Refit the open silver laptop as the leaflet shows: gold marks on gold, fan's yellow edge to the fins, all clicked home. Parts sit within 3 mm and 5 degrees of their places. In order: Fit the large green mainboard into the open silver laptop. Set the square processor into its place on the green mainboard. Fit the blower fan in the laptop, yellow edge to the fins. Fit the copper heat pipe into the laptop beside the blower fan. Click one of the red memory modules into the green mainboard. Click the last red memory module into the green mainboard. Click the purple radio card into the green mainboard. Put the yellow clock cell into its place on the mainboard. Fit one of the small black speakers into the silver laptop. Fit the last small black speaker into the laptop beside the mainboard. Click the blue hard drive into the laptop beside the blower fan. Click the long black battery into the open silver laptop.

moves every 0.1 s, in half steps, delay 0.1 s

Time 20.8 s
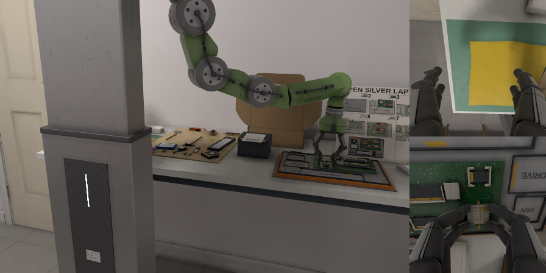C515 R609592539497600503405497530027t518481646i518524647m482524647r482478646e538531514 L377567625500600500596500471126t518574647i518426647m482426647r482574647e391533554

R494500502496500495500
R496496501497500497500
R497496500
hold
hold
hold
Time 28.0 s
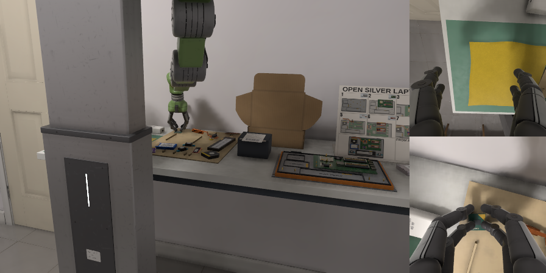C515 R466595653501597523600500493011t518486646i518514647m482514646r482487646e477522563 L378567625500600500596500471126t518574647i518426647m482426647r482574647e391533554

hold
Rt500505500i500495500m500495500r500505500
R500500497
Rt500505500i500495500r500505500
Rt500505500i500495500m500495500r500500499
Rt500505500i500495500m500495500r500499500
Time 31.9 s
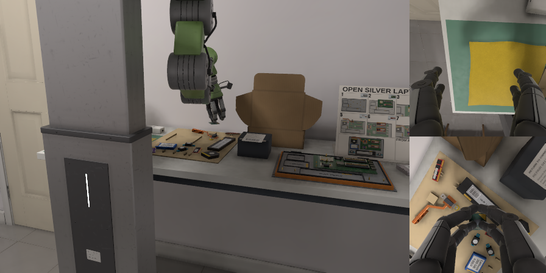C515 R513571596521598506523501403000t518494646i518507646m482509647r482490647e490530518 L378567625500600500596500471126t518574647i518426647m482426647r482574647e391533554

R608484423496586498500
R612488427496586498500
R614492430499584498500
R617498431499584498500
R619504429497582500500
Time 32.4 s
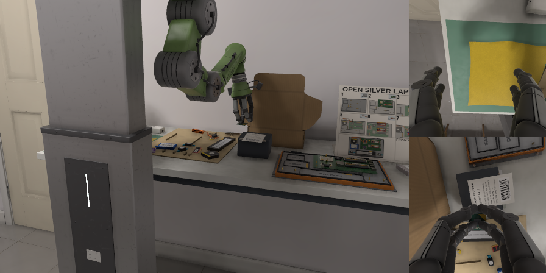C515 R541567576518598489450500414000t518494646i518507646m482509647r482490647e496528516 L378567625500600500596500471126t518574647i518426647m482426647r482574647e391533554

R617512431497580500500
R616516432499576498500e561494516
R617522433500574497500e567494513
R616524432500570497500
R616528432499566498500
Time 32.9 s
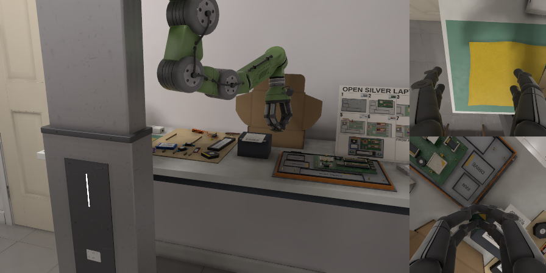C515 R571571558506598480406499467000t518494646i518507646m482509647r482490647e511526520 L378567625500600500596500471126t518574647i518426647m482426647r482574647e391533554

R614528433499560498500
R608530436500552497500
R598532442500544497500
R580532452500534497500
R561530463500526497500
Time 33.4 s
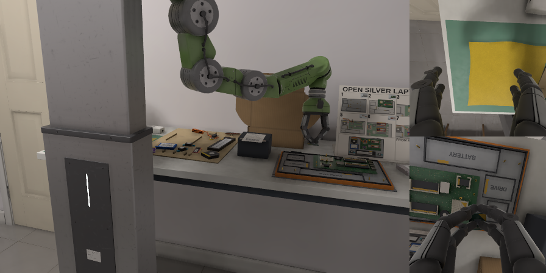C515 R596578543495598479401498514000t518494646i518507646m482509647r482490647e533526521 L378567625500600500596500471126t518574647i518426647m482426647r482574647e391533554

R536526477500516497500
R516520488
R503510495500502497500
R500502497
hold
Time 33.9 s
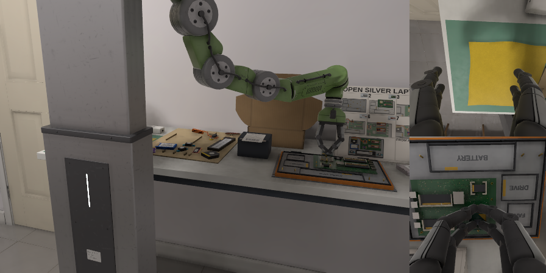C515 R608585536492598480405498530000t518494646i518507646m482509647r482490647e541527520 L378567625500600500596500471126t518574647i518426647m482426647r482574647e391533554

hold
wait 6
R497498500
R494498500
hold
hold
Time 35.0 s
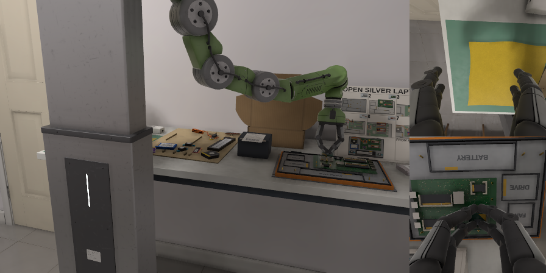C515 R608585536493598480405499530000t518494646i518507646m482509647r482490647e540527520 L378567625500600500596500471126t518574647i518426647m482426647r482574647e391533554

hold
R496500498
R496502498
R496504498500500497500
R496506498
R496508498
